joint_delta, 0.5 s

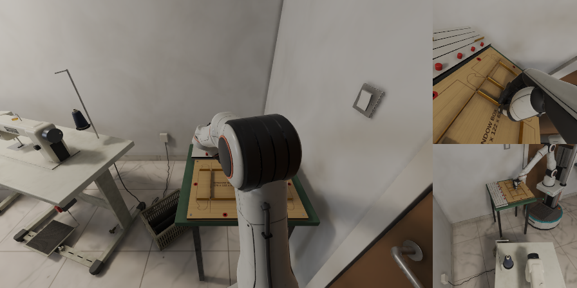R joints 7 16 110 -62 84 100, 517 -191 842, 0 -1 -100, -39 -92 1, 0, tips 21 58 177, 33 76 178, 9 76 177, -14 61 79, -31 60 72. Torso joints 390. Base. Head -23 36. Camera 22 122 1473, 75 -32 -59, -39 -92 0

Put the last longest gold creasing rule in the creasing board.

R499498508500490514500t501518494i498493497m500493497r500500500l501500500 B500500500
